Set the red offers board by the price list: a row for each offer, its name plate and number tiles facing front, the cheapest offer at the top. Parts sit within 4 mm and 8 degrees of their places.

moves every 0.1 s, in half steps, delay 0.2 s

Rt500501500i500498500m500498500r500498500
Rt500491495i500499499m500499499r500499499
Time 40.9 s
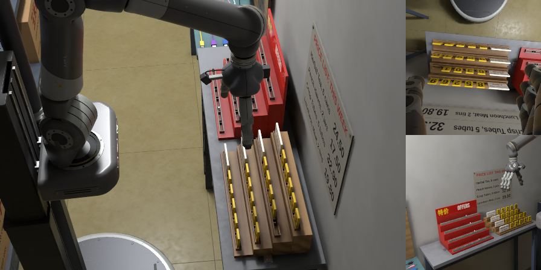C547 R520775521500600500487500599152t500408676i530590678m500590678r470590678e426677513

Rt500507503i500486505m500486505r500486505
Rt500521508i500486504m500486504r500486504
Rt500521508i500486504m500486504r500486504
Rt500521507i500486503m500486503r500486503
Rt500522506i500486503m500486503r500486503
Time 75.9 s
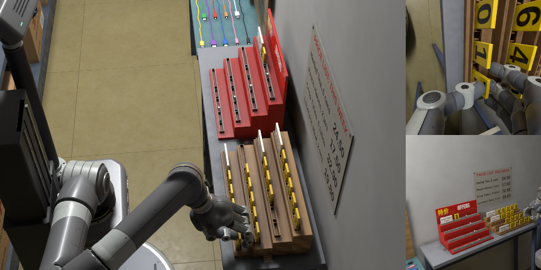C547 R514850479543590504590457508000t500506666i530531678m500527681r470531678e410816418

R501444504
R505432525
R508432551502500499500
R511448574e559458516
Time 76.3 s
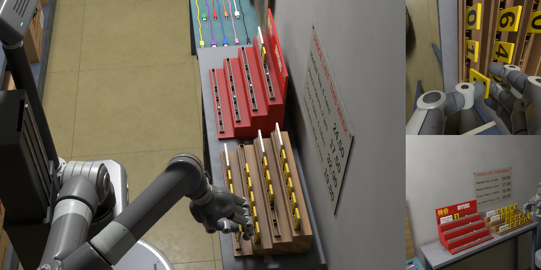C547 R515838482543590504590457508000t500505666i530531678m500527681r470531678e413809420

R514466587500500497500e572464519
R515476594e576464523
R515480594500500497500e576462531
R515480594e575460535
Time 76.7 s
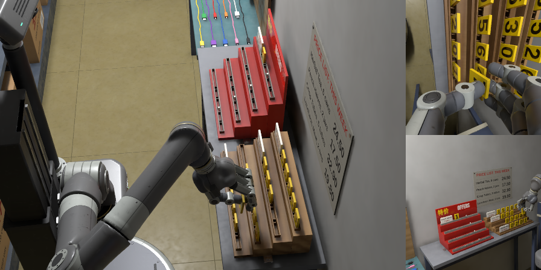C547 R517829500544590504589456508000t500506666i530531678m500527681r470531678e428800425

R515480594500498497500e574462540
R515480594
R515480594503500497500
R513480595502500496500
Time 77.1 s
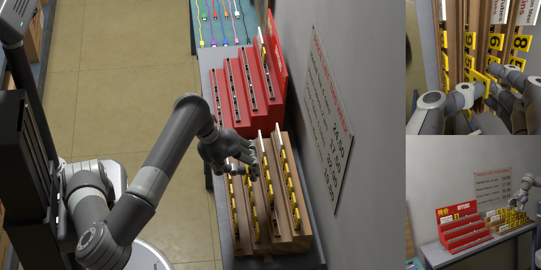C547 R521825521546589504589454509000t500506666i530531678m500527681r470531678e444790435

R513478595e563462562
R513478595e563466565
R515480594502498496500e556468568
R515480594e548468572
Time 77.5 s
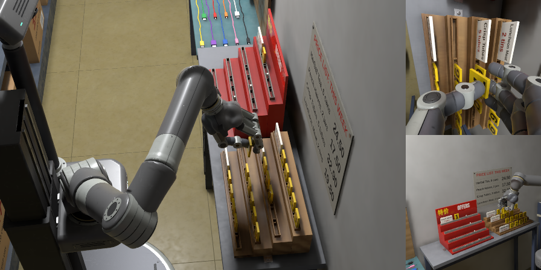C547 R524820545547588504588453508000t500506666i530531678m500527681r470531678e459780449

R515480594e545468577
R515480594e542470580
R513480595502500496500e536472582
R513478595e531476583
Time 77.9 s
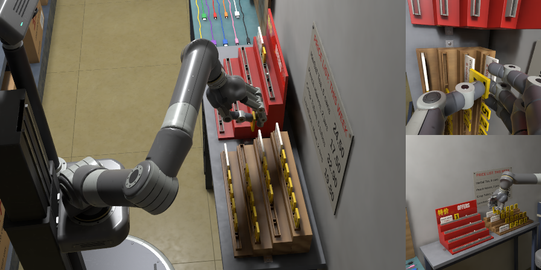C547 R527816564548588504587452508000t500506666i530531678m500527681r470531678e469773467

R515478594e527478584
R516480593502500496500e523480585
R515480594e520484584
R515480594502498496500e518490589
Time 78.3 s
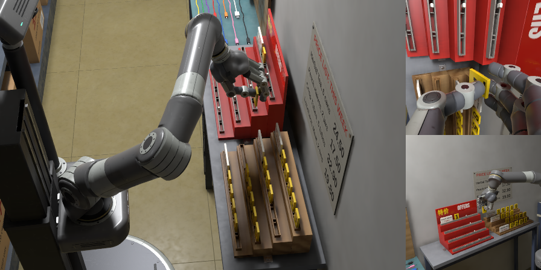C547 R530810587550587504586450508000t500506666i530531678m500527681r470531678e475767487

R515480594e514494590
R515482594502498496500e512498591
R516486593e511502589
R520502582502500496500e513512580
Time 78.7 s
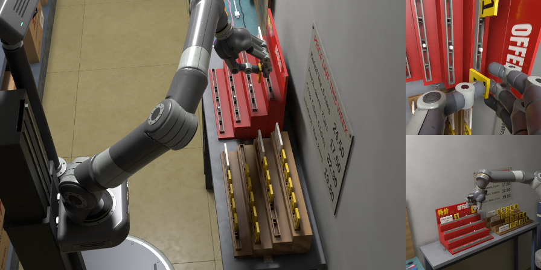C547 R533806606551586504585449508000t500506666i530531678m500527681r470531678e478765508

R523518566e516520564
R522530539e518522535
R517534515e519518508
R511528501
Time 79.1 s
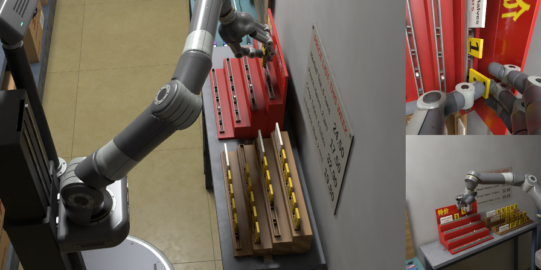C547 R538810621552585504585447508000t500506666i530531678m500527681r470531678e480768523

R507518499
hold
R500502497
hold
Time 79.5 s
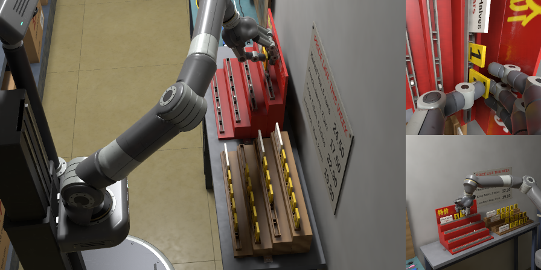C547 R539813621553585505585447508000t500506666i530531678m500527681r470531678e482770523

hold
R500502500501498494500
R502506499500498490500
R502510499
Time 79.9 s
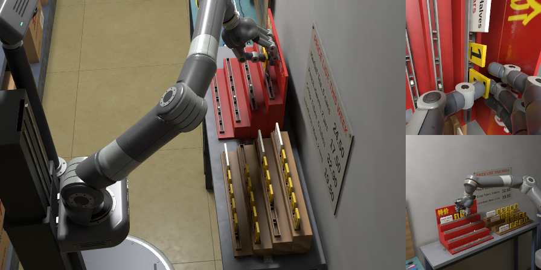C547 R539814621554584506584446508000t500506666i530531678m500527681r470531678e482770522

R500514500
R500518500
R500516500
R502510499
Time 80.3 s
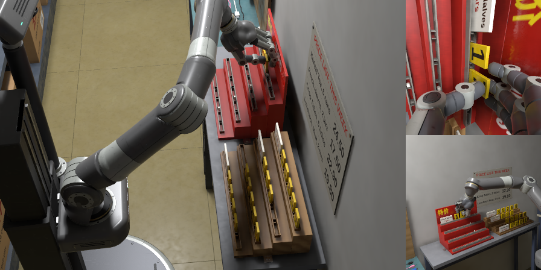C547 R539817621556582505582443508000t500506666i530531678m500527681r470531678e483770521

hold
hold
hold
Rt500489506m500499500
Rt500488507m500499500
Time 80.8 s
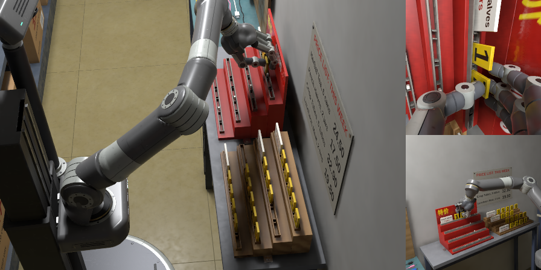C547 R539818621556582505582443508000t500506666i530531678m500527681r470531678e483771521

Rt500488507m500500499
Rt500490505m500501500
Rt500497501m500503499
Rt500501499m500503499
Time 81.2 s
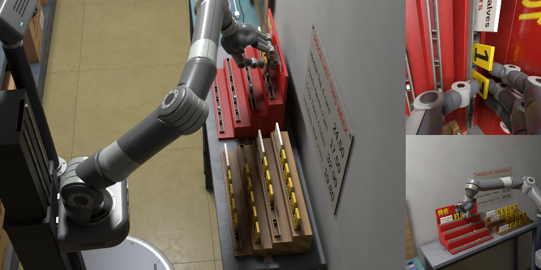C547 R539818621556582505582443508008t500495673i530531678m500526681r470531678e483771521

Rt500503498m500503499
Rm500503499
Rt500502499m500503499
Rm500502499
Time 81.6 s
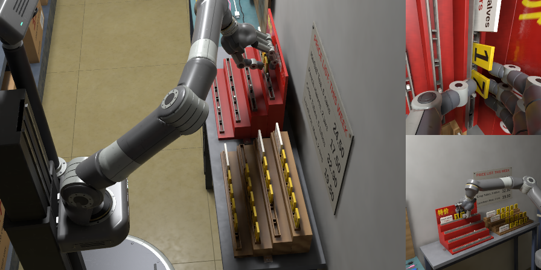C547 R539818621556582505582443508012t500494673i530531678m500529680r470531678e483771521

Rm500500499
hold
R500498500
R500484500
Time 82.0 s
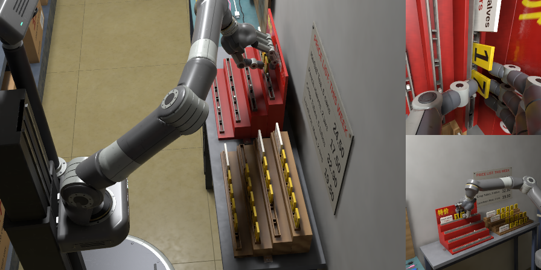C547 R539818621556582505582443508012t500495672i530531678m500531679r470531678e483771521

R497470497
R490462485e487486490
R485462466e486484470
R491476435e487486443
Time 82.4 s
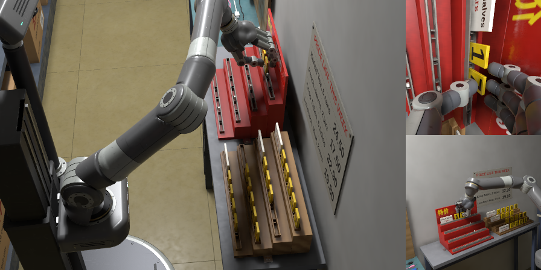C547 R539814621556582505582443508012t500495672i530531678m500531679r470531678e481768520

R503492412500502503500e491492419
R513504402499502506500e492500414
R513510402498500507500e492504414
R513514402498500507500e490510415
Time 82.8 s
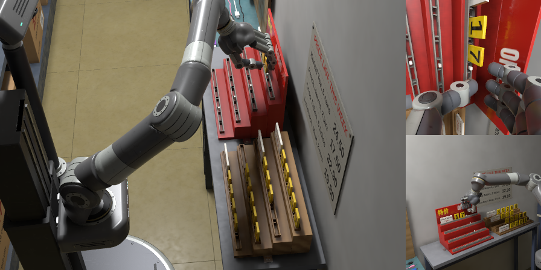C547 R538809605556583505582444508012t500495672i530531678m500531679r470531678e479767503

R514514403e487512418
R514514403499500506500e484514420
R514514403498502507500e481516423
R514514403498502507500e479518427
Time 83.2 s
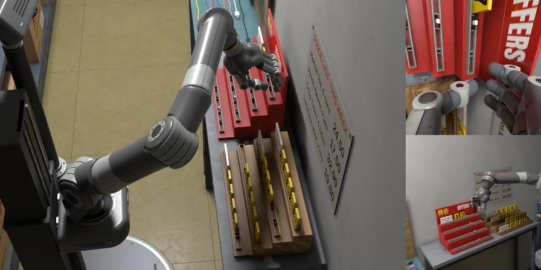C547 R541813581552585505585448509012t500495672i530531678m500531679r470531678e476770484

R513514405e475520428
R514514403499500506500e472520430
R514514403499500506500e471522436
R514514403499502506500e469522440
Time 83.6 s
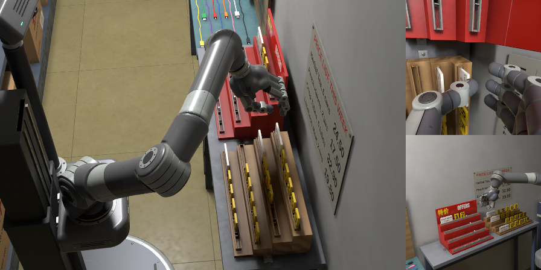C547 R544815562550587505586450508012t500495672i530531678m500531679r470531678e471774467

R513514405498502504500e467522444
R514518406498500504500e467522447
R514522409498500507500e468522451
R511526416e472522459
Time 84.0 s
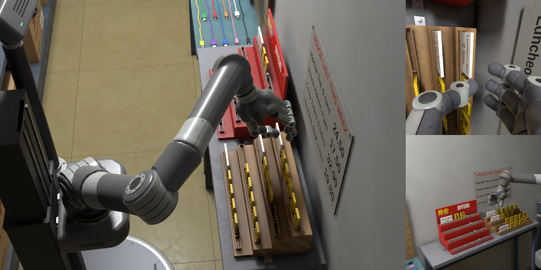C547 R547819540547588505588453508012t500495672i530531678m500531679r470531678e463780453

R510530430498502504500e477524465
R506534457
R503538482
R502534496
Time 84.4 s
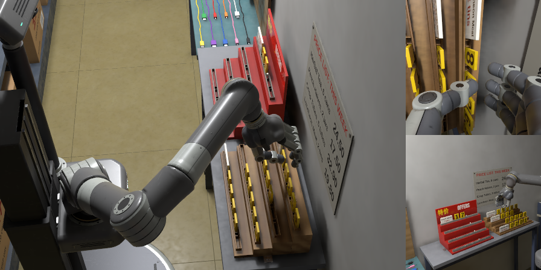C547 R549825523543590504590456508012t500495672i530531678m500531679r470531678e459786445

R500524500500500500500
R500516500
R500510500
hold
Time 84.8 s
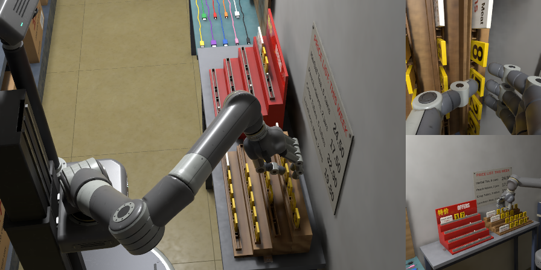C547 R550832522543590504590457508012t500495672i530531678m500531679r470531678e459788444

hold
hold
Rt500510494m500497501
hold
Rt500509494m500497501
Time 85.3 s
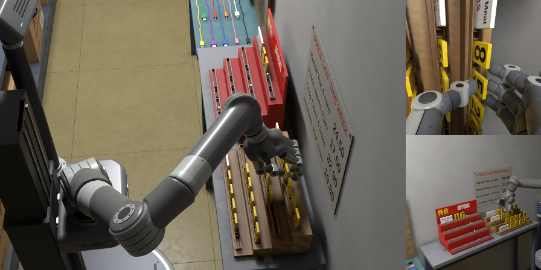C547 R550832522543590504590457508007t500499670i530531678m500530679r470531678e459788444

Rm500496500
Rt500503498m500496500
Rt500503498m500496500
Rt500504498m500496500
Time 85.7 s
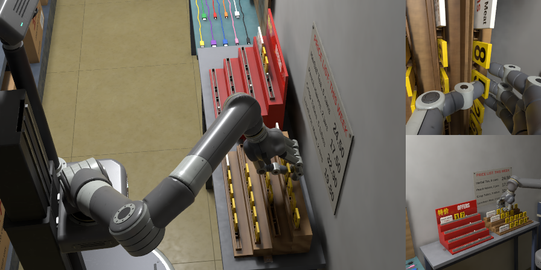C547 R550832522543590504590457508000t500504666i530531678m500528680r470531678e459788444

Rt500504499
hold
Rt500502500
Rt500500501
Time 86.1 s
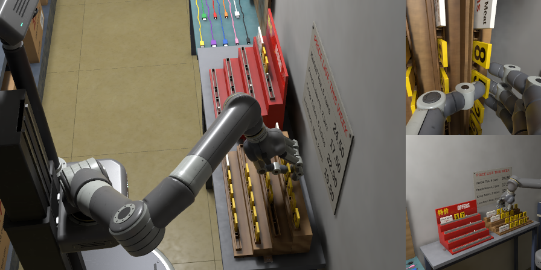C547 R550832522543590504590457508000t500506666i530531678m500528681r470531678e459788444

hold
R500498500
R500488500
R500476500
R498458501e498484510
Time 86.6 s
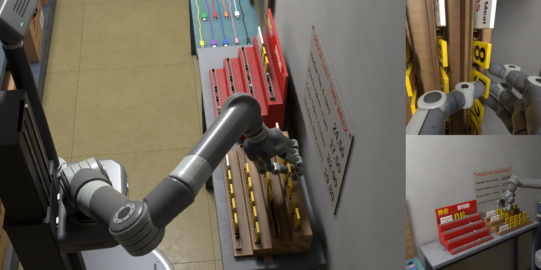C547 R550831522543590504590457508000t500506667i530531678m500528681r470531678e459787444

R498442504e497476515
R497426518e499464527
R493420539500500497500e505456537
R490436567499500496500e514458545
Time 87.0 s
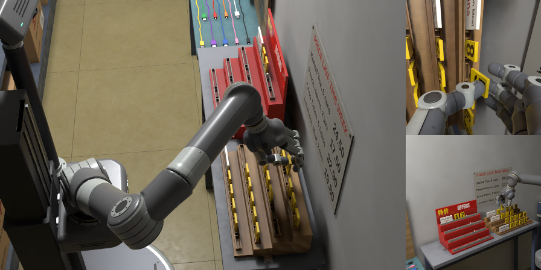C547 R549819523543590504590457508000t500506667i530531678m500528681r470531678e458782448

R487458585499500496500e525464552
R489476597501500494500e529472554
R487484598501500494500e531476557
R486492599e532480559
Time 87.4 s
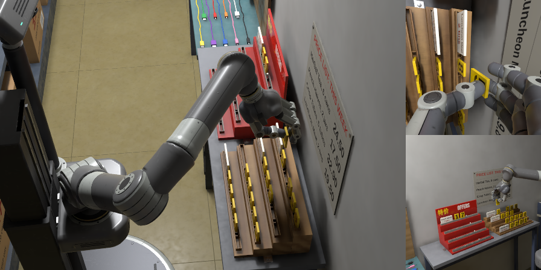C547 R547808541546589504588454508000t500506667i530531678m500528681r470531678e463774459

R485498602502500496500e532482562
R485500602501500494500e531484563
R484500601501498494500e529486567
R486500599502498496500e526488569
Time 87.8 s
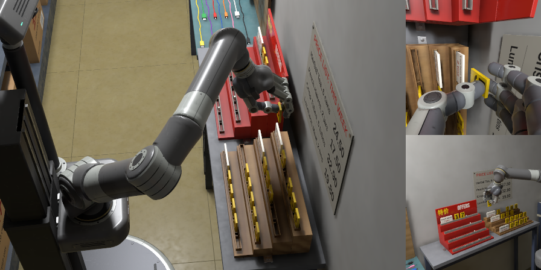C547 R544807564549587504587451508000t500506667i530531678m500528681r470531678e470769474

R486500599502500496500e524488574
R487502601502500493500e523490576
R487504601e522494578
R491508590502498496500e520500572
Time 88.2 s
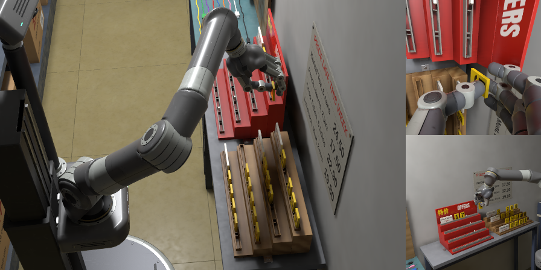C547 R540807586552585504585448508000t500506667i530531678m500528681r470531678e475766491

R495512576501498494500e516504561
R500518554
R504522533
R507520512
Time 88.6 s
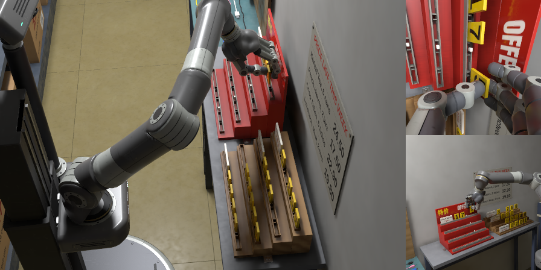C547 R539810604554584504584446509000t500506667i530531678m500528681r470531678e479766506

R505514503
hold
R502502499
R500500497502500499500
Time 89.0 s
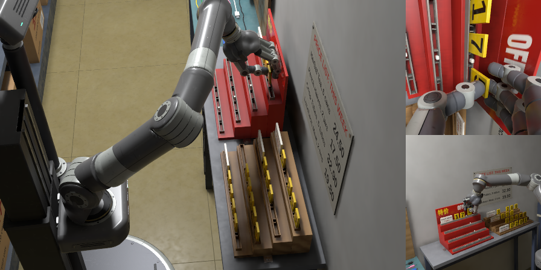C547 R540813605554584505583445508000t500506667i530531678m500528681r470531678e480768507

hold
hold
R498502501501500504500
R498502501502500509500
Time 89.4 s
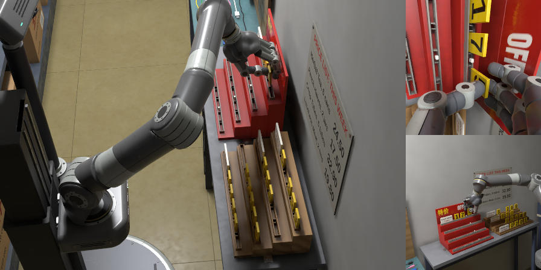C547 R540813605555583505583445508000t500506667i530531678m500528681r470531678e480768506

R500506500501500507500
R502512499
R500516500
R502516499
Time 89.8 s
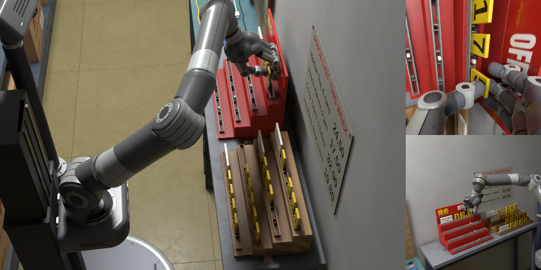C547 R540815605551586506585449508000t500506667i530531678m500528681r470531678e481769506

R502510499
R500504500
hold
hold
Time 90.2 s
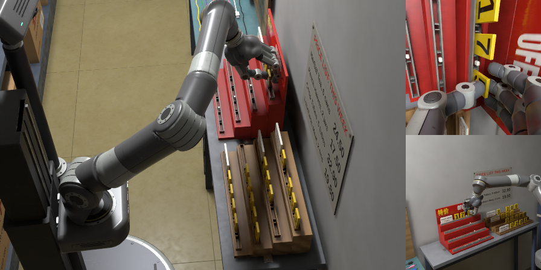C547 R540818605551586506585449508000t500506667i530531678m500528681r470531678e482769506

Rt500493504m500499500
Rt500489506m500499500
Rt500488507m500499500
Rt500490505
Rt500497501m500502499
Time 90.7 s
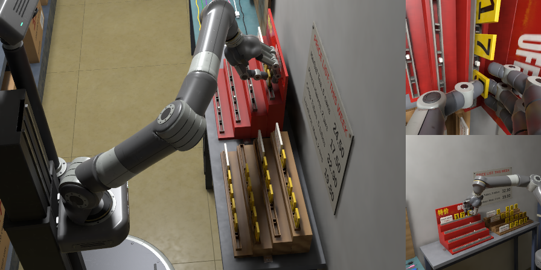C547 R540818605551586506585449508005t500499671i530531678m500527681r470531678e482769506

Rt500501499m500503499
hold
Rt500502498m500503499
hold
